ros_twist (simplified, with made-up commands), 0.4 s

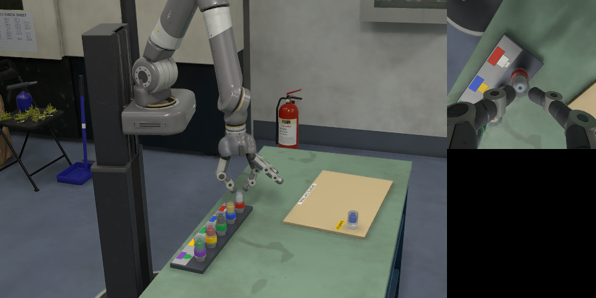R 359 -226 924, 3 1 -100, 93 35 4, 17, tips 0 -20 176, 30 124 157, 0 20 178, -30 122 160. Base. Camera 561 -1900 1718, -14 92 -37, 99 13 -3

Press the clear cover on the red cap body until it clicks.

twist: {linear: {x: 0.000, y: -0.001, z: -0.038}, angular: {x: 0.00, y: 0.00, z: 0.00}}
gripper: {position: 0.013}
thumb: {thumb_x: 0.000, thumb_y: -0.002, thumb_z: 0.001}
index: {index_x: 0.000, index_y: 0.000, index_z: 0.000}
middle: {middle_x: 0.000, middle_y: 0.000, middle_z: 0.001}
ring: {ring_x: 0.000, ring_y: 0.000, ring_z: 0.000}
cmd_vel: {linear: {x: 0.000, y: 0.000}, angular: {z: 0.000}}
